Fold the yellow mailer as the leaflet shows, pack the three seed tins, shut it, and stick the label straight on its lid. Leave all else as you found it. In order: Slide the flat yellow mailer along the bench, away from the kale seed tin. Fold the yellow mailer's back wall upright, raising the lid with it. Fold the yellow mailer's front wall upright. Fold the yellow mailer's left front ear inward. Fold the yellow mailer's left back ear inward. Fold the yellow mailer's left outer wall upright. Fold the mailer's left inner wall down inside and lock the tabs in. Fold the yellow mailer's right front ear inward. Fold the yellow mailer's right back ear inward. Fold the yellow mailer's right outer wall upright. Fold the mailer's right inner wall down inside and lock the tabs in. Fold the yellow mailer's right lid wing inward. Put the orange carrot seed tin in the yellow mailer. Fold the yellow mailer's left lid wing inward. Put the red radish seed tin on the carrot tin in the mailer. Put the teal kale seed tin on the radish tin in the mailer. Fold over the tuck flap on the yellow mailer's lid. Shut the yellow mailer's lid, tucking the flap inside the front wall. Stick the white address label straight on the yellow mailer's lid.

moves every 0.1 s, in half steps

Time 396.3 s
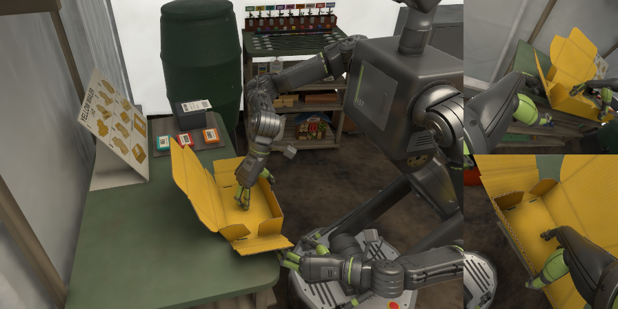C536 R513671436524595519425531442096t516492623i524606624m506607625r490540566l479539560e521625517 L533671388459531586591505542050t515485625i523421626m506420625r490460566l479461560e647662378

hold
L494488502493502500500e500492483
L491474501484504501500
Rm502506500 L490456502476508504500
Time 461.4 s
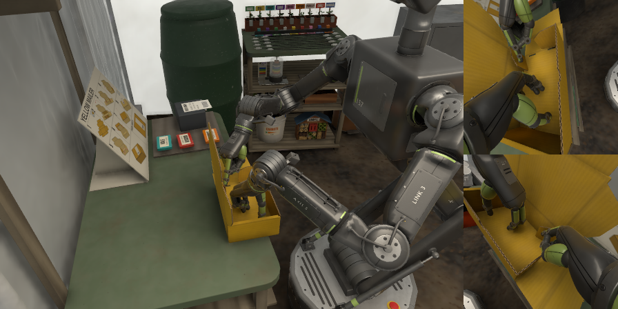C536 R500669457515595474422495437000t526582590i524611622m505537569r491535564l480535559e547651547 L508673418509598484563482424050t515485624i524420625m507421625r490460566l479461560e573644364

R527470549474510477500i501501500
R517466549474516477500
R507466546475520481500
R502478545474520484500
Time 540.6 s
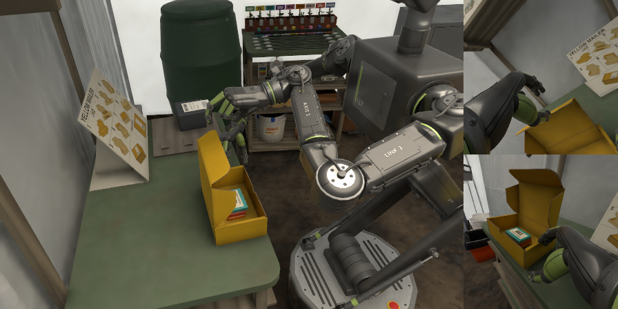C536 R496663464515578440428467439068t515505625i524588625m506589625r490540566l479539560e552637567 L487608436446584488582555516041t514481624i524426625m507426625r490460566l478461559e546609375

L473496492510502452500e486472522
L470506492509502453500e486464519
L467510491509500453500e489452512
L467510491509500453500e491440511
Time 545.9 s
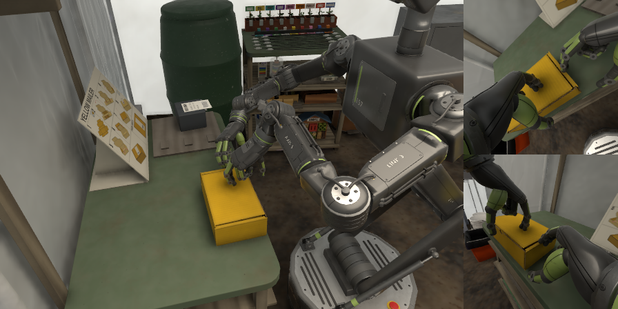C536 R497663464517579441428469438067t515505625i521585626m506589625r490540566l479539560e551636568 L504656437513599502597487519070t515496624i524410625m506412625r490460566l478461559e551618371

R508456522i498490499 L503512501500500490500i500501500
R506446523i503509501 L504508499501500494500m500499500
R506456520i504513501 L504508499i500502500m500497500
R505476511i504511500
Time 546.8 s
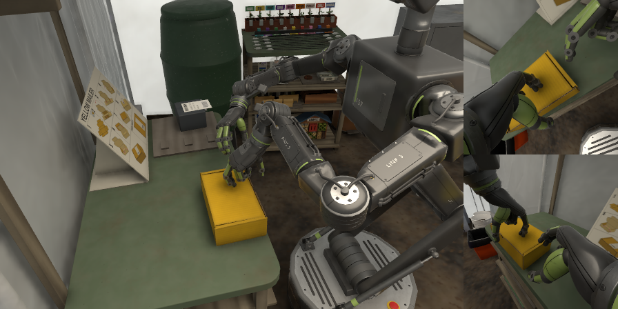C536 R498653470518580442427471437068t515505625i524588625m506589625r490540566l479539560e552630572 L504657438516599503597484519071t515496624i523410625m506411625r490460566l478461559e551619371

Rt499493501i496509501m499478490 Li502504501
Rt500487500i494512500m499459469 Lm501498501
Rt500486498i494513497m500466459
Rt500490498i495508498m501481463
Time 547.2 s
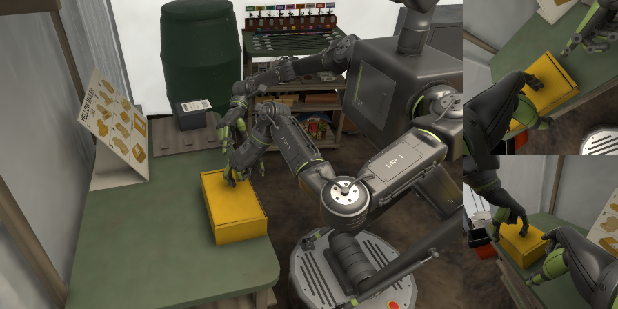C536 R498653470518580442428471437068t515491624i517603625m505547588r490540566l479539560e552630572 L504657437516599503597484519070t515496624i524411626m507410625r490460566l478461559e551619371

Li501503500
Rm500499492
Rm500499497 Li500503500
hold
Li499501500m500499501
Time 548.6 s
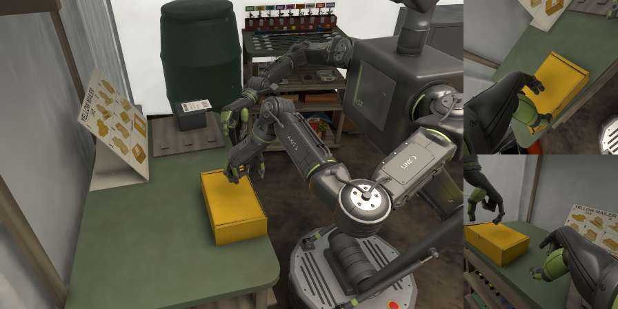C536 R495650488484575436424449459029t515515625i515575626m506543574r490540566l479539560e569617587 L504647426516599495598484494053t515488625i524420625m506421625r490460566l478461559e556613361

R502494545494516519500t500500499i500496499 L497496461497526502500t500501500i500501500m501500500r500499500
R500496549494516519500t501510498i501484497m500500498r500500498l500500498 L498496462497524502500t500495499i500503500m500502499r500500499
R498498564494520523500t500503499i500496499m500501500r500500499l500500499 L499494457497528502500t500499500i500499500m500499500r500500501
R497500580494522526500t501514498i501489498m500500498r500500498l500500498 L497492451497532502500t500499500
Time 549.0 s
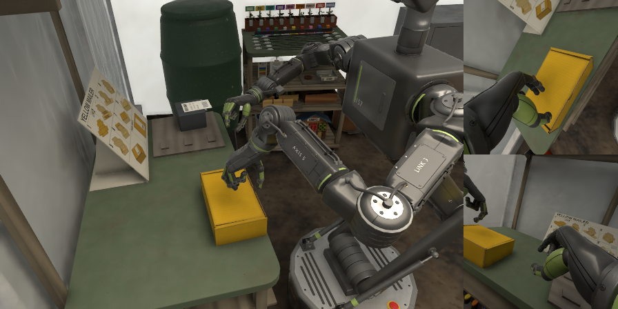C536 R494649500464568436429436471015t515523623i516564624m506543573r490540565l479539558e583622588 L503646417513599489595485474047t515485624i524422625m506422625r490460566l478461559e562610353

R496504596494520526500t499499501i499507502m500500501r500500501l500500501 L495494447496534501500t500501500
R491506603494516526500e549486507 L494494446496536501500
R489512607495512525500e530480508 L492494447495536503500
R488516606497508524500e515480507 L492492447495536503500
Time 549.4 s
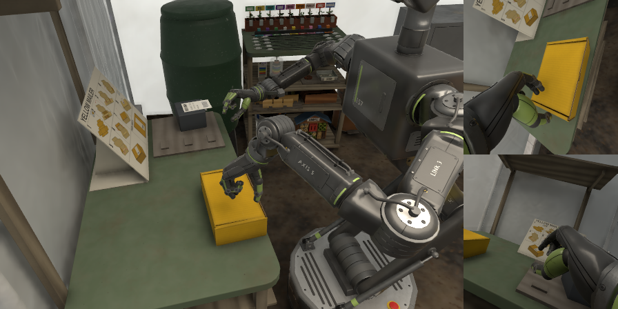C536 R491650522445556438440422483019t515523624i515571626m506543574r490540566l479539559e594620590 L502645405508598483585484450049t515485624i524421625m506421625r490460567l478461559e569609347

R486516607499508523500t500499500 L492492447494536502500
R487514608498506521500 L490492451494534502500
R489516607498506521500 L493496461497528502500
R486516602498506521500 L496496473498520501500
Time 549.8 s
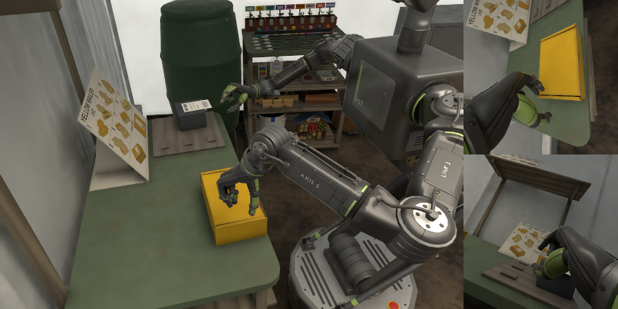C536 R488653546433545440453413487020t515523624i515571626m506543574r490540566l479539559e594618590 L500644395502598479571483431049t515485624i524421625m506421625r490460567l478461559e573608344

R477516594499506520500 L500498486
R466514577500506517500
R456510538500504510500
R453506503
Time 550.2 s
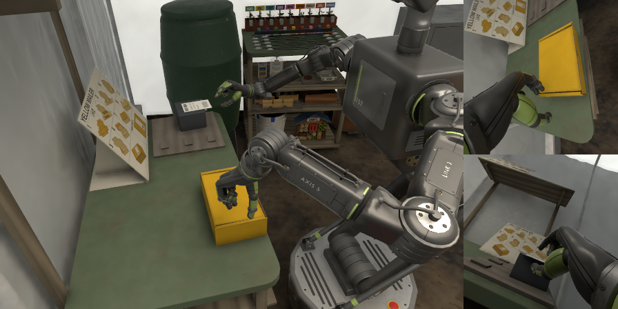C536 R480656561427535442464407489020t515522624i515571626m506543574r490540566l479539559e586625587 L499644394502598478568483429049t515485624i524421625m506421625r490460567l478461559e573608343

R470502492
R491500494500502500500
hold
hold
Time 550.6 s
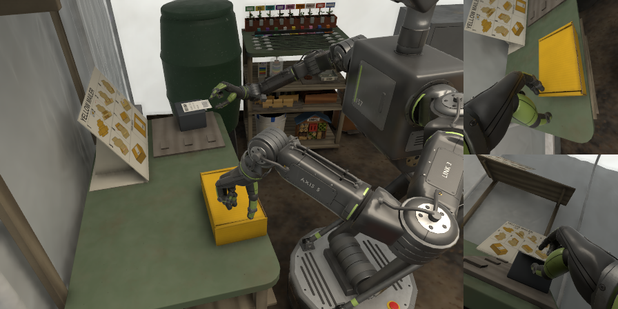C536 R476657560426535442464407489020t515522624i515571626m506543574r490540566l479539559e583628586 L499644394502598478568483429049t515485624i524421625m506421625r490460567l478461559e573608343

hold
R502496499
Re503508498
Re512526489
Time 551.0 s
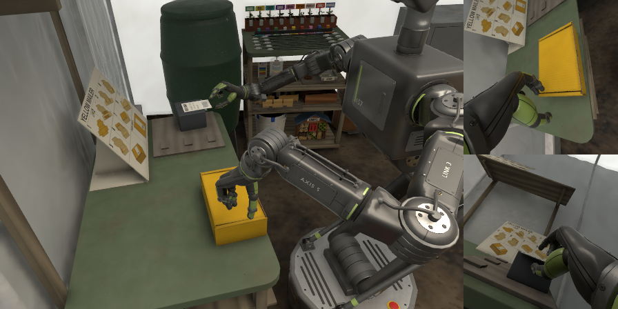C536 R476657560426535442464407489020t515522624i515571626m506543574r490540566l479539559e583628586 L499644394502598478568483429049t515485624i524421625m506421625r490460567l478461559e573608343

Re518542480
Re517546476
R503498501e512548472
Re511546470
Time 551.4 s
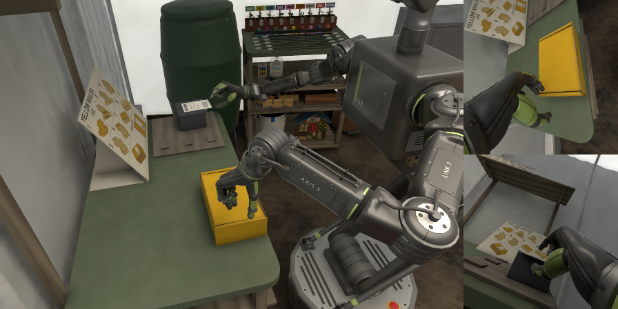C536 R476657561426535442464407489020t515522624i515571626m506543574r490540566l479539559e587638581 L499644394502598478568483429049t515485624i524421625m506421625r490460567l478461559e573608343

Re507544468
Re503544466
Re501542463
Re498542462
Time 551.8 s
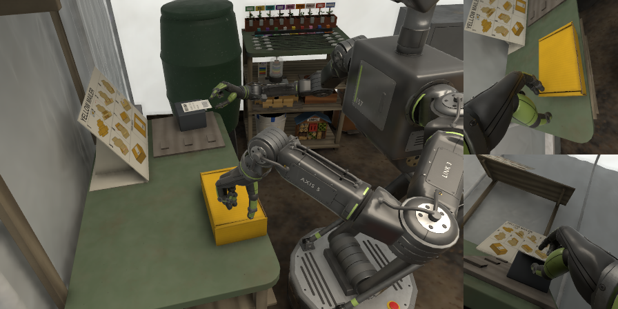C536 R476657561426535443464407490020t515522624i515571626m506543574r490540566l479539559e588648573 L499644394502598478568483429049t515485624i524421625m506421625r490460567l478461559e573608343

Re494540460
R499498498t500505500i500493499e488534462
R484500494e475518474
R470504492i500494500e465506488
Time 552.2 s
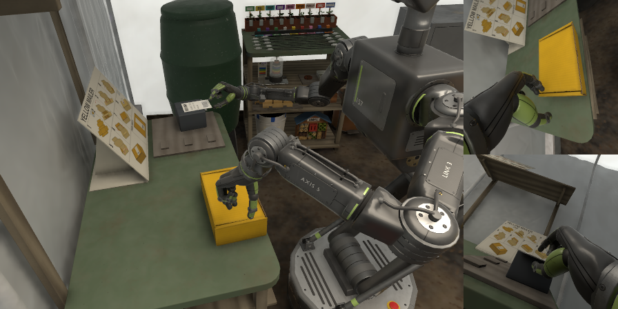C536 R474657560426535442464407490013t515527624i515565625m506543574r490540566l479539559e585654566 L499644394502598478568483429049t515485624i524421625m506421625r490460567l478461559e573608343

R471504493t500504500i500496500
R479502495t500504500i500496500
R491498497t500504500i500495500
Rt500504500i500495500
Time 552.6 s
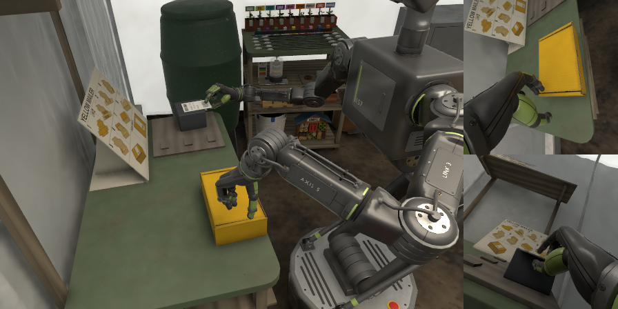C536 R469658559426535442464407489006t515531624i515561626m506543574r490540566l479539559e580654565 L499644394502598478568483429049t515485624i524421625m506421625r490460567l478461559e573608343

Rt500504500i501495500
Rt500504500i501495500
Rt500504500i501495500
Rt500504500i500495500
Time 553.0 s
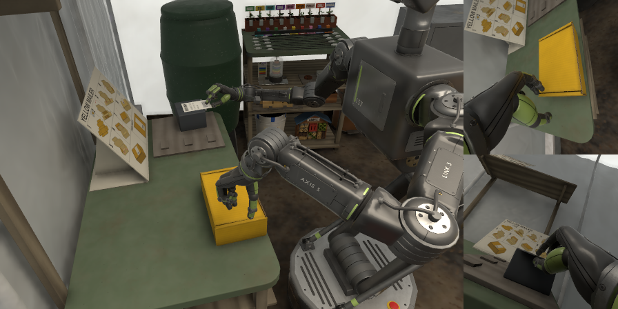C536 R470658559426535442464407489000t515536624i516555626m506543574r490540566l479539559e580654565 L499644394502598478568483429049t515485624i524421625m506421625r490460567l478461559e573608343

Rt500504500i500495500
Rt500504500i500500499
Rt500504500i500500499
R502496499t500501499i501497499 L502498499
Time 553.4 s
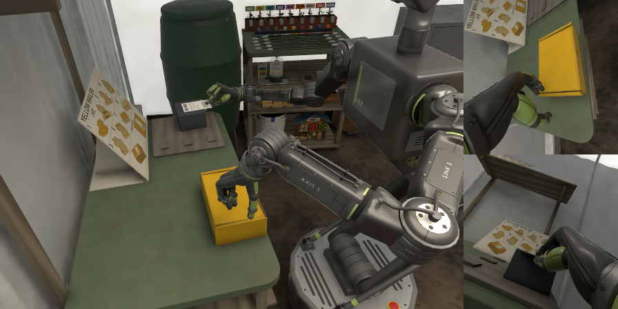C536 R470658559426535442464407489000t515539625i516553626m506543574r490540566l479539559e580654565 L499644394502598478568483429049t515485624i524421625m506421625r490460567l478461559e573608343

R502478499t500505498i501491497m500500499r500500499l500500499
R503458498t501511496i502487496m500500497r500500497l500500497
R504438499t502515495i502489496l501500497
R507424500t502516494m500500497r500500497
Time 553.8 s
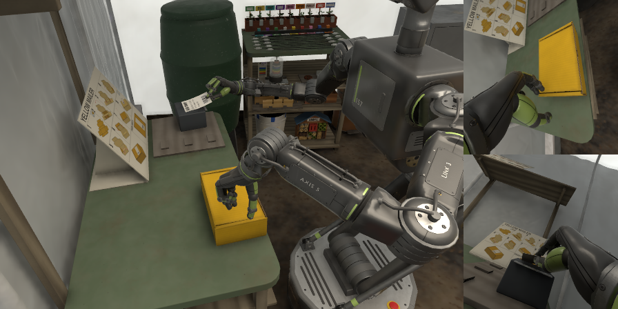C536 R470648559426535443464407489000t515539624i517549625m506543571r490540563l479539557e582652568 L499644394502598478568483429049t515485624i524421625m506421625r490460567l478461559e573608343

R507420500t502517494i502489495m500500497r500500497l501501498
R507422495i502488495m500500497l501501498
R508426477t503515495m500500497r500500497l500500498
R514436454m500500497l500500498e521492510
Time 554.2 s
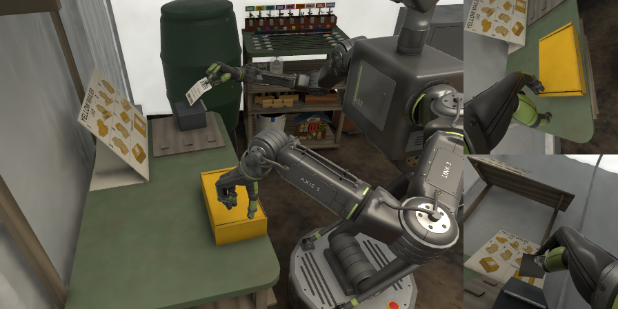C536 R471632556426535443464407489000t515540624i517550625m506543567r490540560l479540554e585647574 L499644394502598478568483429049t515485624i524421625m506421625r490460567l478461559e573608343

R521462425m500500497r500501497l500500498
R525486402
R528496393500502500500m500501498l500501498
R528498393r499501498
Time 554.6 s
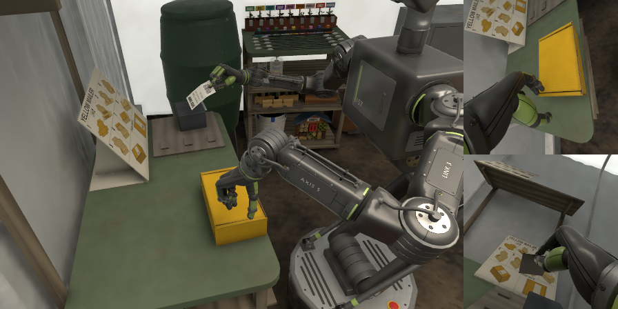C536 R476630535426536443463408490000t515540624i517550625m506544564r490541557l479541552e591649572 L499644394502598478568483429049t515485624i524421625m506421625r490460567l478461559e573608343

R526500394
R526500394m500501499r500501499l500501499
R526500394498502501500
R526498394
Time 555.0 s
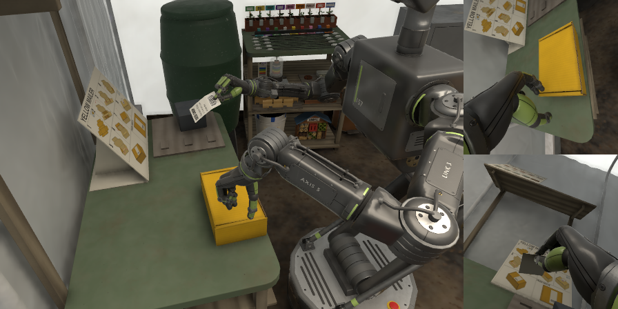C536 R482630512425535444464407491000t515540624i517550625m506545563r490542556l478542551e594652569 L499644394502598478568483429049t515485624i524421625m506421625r490460567l478461559e573608343

R528498393
R526498394501500502500
R526500394
R526498394500500500500e460512481
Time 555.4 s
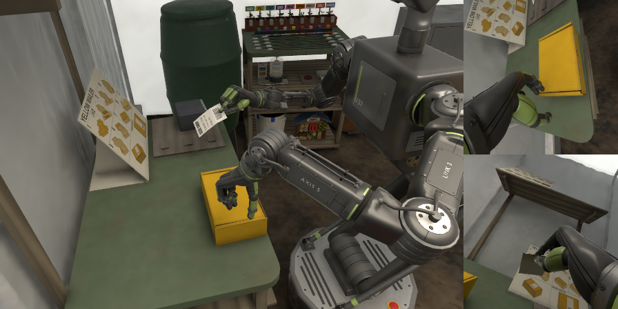C536 R487630489425535444464407491000t515540624i517550625m506545563r490542556l478542551e589656565 L499644393502598478568483429049t515485624i524421625m506421625r490460567l478461559e573608343

R526498394
R528498396500502500500t504514495r499501500
R528500396
R526500394
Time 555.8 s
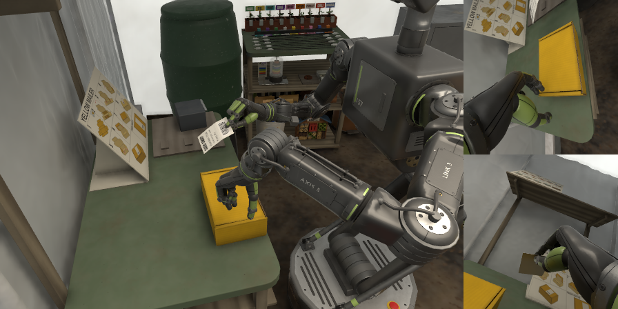C536 R493630466424535445464407491000t515540624i517550625m506545563r490543556l478542551e580661555 L499644393502598478568483429049t515485624i524421625m506421625r490460567l478461559e573608343

R526500394e467534421
R528500396500500500500e474532413
R528500396e484530404
R525502402e496524406
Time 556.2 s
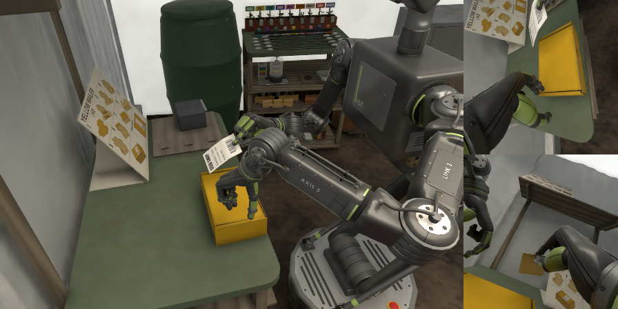C536 R499631443424535446464407491000t515540624i517550625m506545563r490543556l478542551e575669535 L499644393502598478568483429049t515485624i524421625m506421625r490460567l478461559e573608343

R519514426500500500500e509516428
R513524455e510508462
R509518482
R503504498500500500500
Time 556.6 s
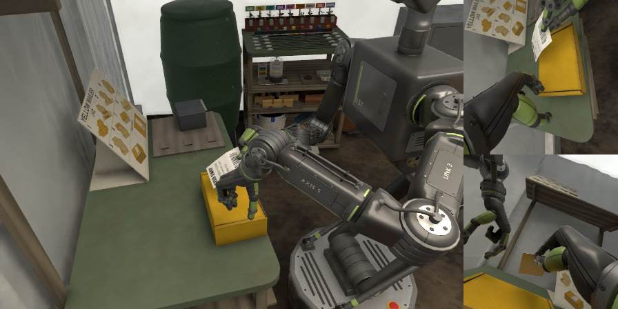C536 R501634434423535446464407491000t515540624i517550625m506545563r490543556l478542551e577671525 L499644393502598478568483429049t515485624i524421625m506421625r490460567l478461559e573608343

Rt505515495i502487495
hold
hold
hold
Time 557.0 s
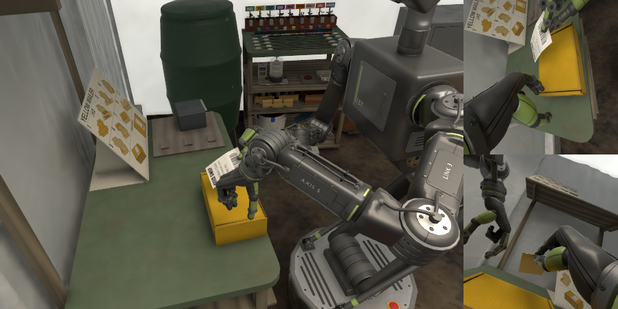C536 R501634434423535446464407491000t516540624i518550625m506545563r490543556l478542551e577671525 L499644393502598478568483429049t515485624i524421625m506421625r490460567l478461559e573608343

R500498507
hold
hold
R501500502
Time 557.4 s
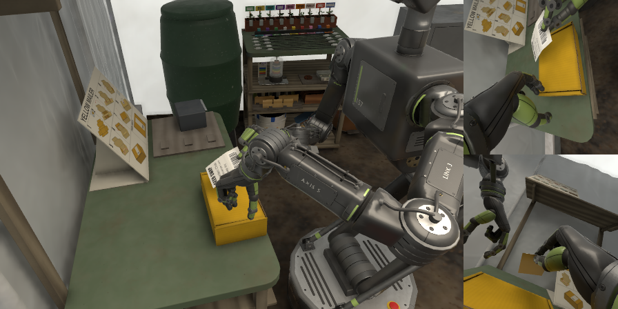C536 R501634434423535446464407491000t516540624i518550625m506545563r490543556l478542551e577671526 L499644393502598478568483429049t515485624i524421625m506421625r490460567l478461559e573608343

R499508503493504497500e513504494
R499520503485506496500e527508483 L499498506
R500532500479508495500e536508478 L486502522
R502538499475510493500e528506481 L470508540500502500500
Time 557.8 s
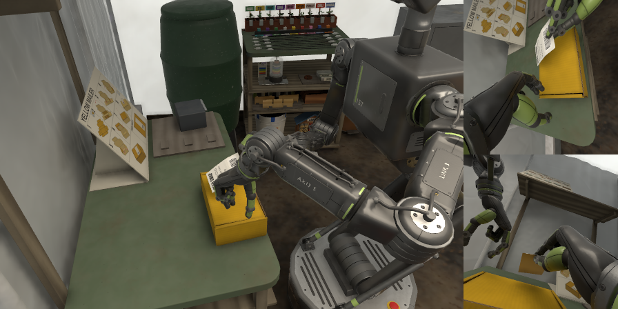C536 R500640434422532446460408504000t516540624i518550625m506545563r490543556l478542551e582672523 L497645396502598478568483429049t515485624i524421625m506421625r490460567l478461559e571608345

R500534500479510495500e505500494 L456512560
R501530502486506497500e487498509 L450516571
R502524503e483496514 L459516567498500501500
R504522502497500499500e486496515 L477516555
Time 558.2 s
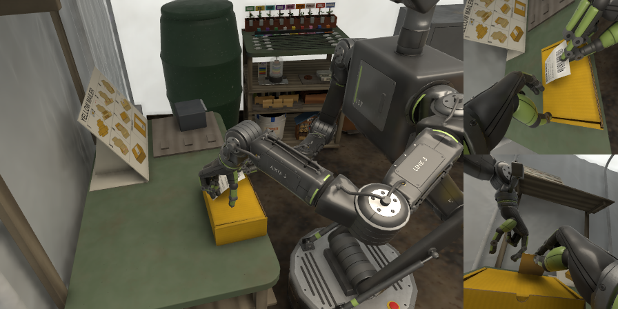C536 R500646434420528447459410514000t516540624i518550625m506545563r490543556l478542551e581672523 L487649410502597478567482428049t515485624i524421625m506421625r490460567l478461559e560609355

R508524502e494498512 L489514544
R512528504e502500510 L493516539
R512532504t506515494e507500510 L495516538
R509528503e505498507 L495512535
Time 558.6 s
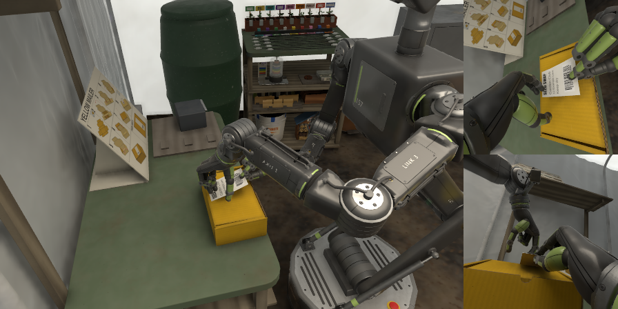C536 R502653435420528446459410514000t516540624i518550625m506545563r490543556l478542551e581672526 L485653418502597478567482428049t515485624i524421625m506421625r490460567l478461559e555611361

R507516503e502498503 L498508521
Re501500502
L500498500
hold
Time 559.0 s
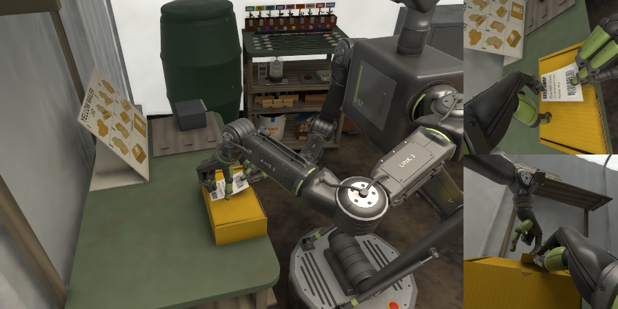C536 R503654435420528446459410514000t516540624i518550625m506545563r490543556l478542551e582672527 L485653420502597478567483428049t515485624i524421625m506421625r490460567l478461559e554612363

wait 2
R502498499 L504496502
hold
L502496503
hold
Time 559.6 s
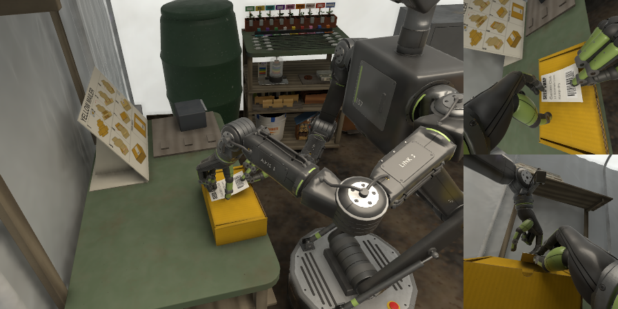C536 R503654434421528446459410514000t516540624i518550625m506545563r490543556l478542551e582672526 L485653420501597478567483428049t515485624i524421625m506421625r490460567l478461559e554612363

L501498502
hold
L501504502
L500512500
L500518500
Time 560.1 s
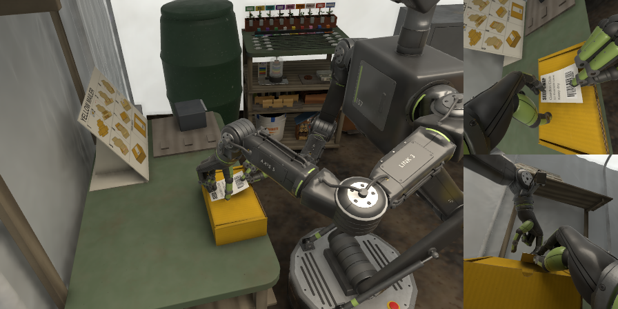C536 R503654434421528446459410514000t516540624i518550625m506545563r490543556l478542551e582672526 L485654420501597478567483428049t515485624i524421625m506421625r490460567l478461559e554612363

L501516502
L501514502
L501514502
L503514501i500498501
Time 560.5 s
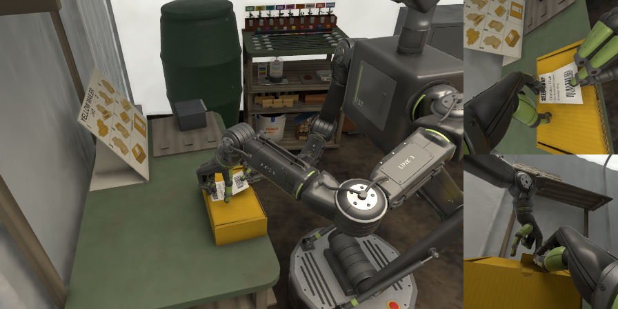C536 R503654435420528446459410514000t516540624i518550625m506545563r490543556l478542551e582672526 L484657420501598478567484428048t515485624i523423624m506421625r490460567l478461559e555614363

L503514498
Li501495501
Li501494501
hold
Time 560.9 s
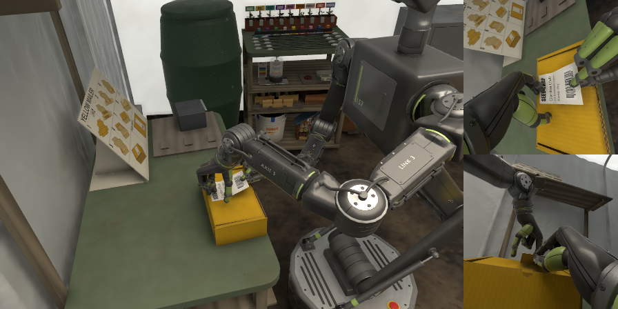C536 R503654435420528446459410514000t516540624i518550625m506545563r490543556l478542551e582672526 L484657421500598479568485428048t515485624i523424625m506421625r490460567l478461559e555614363

Rt502508498i500494498 L505516497i501493501
R501496502t501500500i500501500 L505518497i501492501
R503494501t500498500i500502501 L503520498
R507492503t501496500i500504501 Li501491502
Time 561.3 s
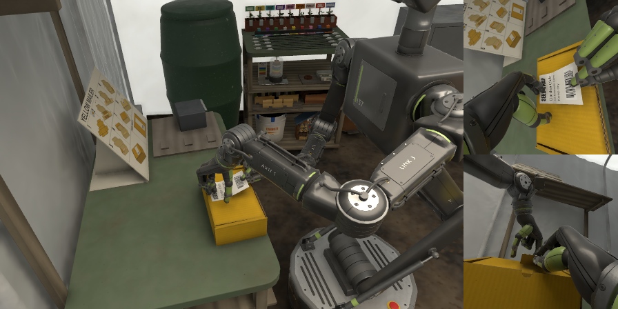C536 R503654435420528446459410514000t515537625i518550625m506545563r490543556l478542551e582672526 L484657421500598480568485428047t515485624i523424624m506421625r490460567l478461559e555614363

R519492506t501491500i499517502m500499503r500499502l500499501 L505520497i501490502
R538492513t501479498i498523500m500499507r500499504l501497503 Li501488502
R553492517503500498500t501476497i498521499m500498507l500499504
R555492516507498495500t502480496m500498504r500499506l500499503 Li500484501
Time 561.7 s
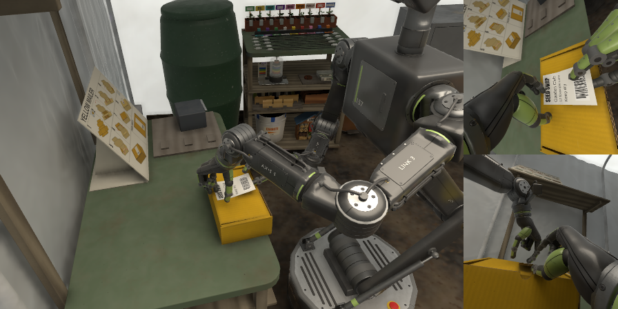C536 R508653437420529447459410513025t513518625i516572626m506544569r490542560l478540554e586672529 L485657421500598480567485427046t515485624i524427625m506421625r490460567l478461559e555614363

R541502513512498489500t503486497m500500504l501499505 Li500482501
R510514510522498482500t501488498i499501500m500501504r500499504 Li500483500
R488518508530496480500t501495499r500500502l501500504 Li500483500
R482514505530496480500t500501500r500500502l500500502e481498508
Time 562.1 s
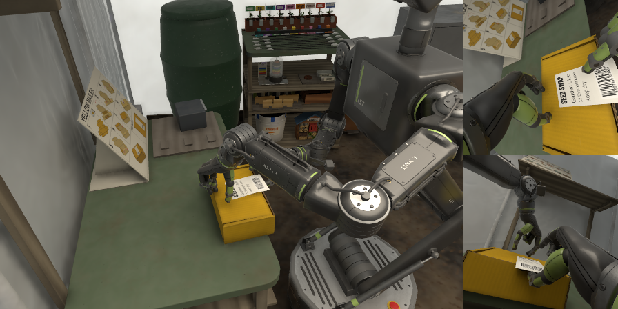C536 R513655439425545451449414499041t517504621i515576626m506544574r490541565l479539559e591672531 L485657421500598480567485428048t515485624i524423625m506421625r490460567l478461559e555614363

R480514506530496480500t500505501 L498522497
R481514508532496480500t499506501 Li501483500
R483518507531496481500t499507501
R485520506526496482500 Li501482500
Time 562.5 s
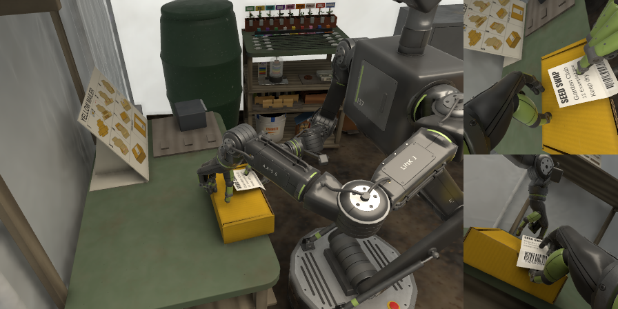C536 R510659441434565461438425479035t516511623i515576626m506544574r490541566l479539560e582671533 L485657421500598480567485428048t515485624i523423625m506421625r490460567l478461559e555614363

R485524506518498487500t499508501i501490498m500500499r500500499l500501499
R487528502508500494500t500517500i502480496m500500497r500500497l501501498
R488530501t500516499i502482496l501500497 Li502481500
R493528500t499500501i499510501m500500502r500500501l500500501
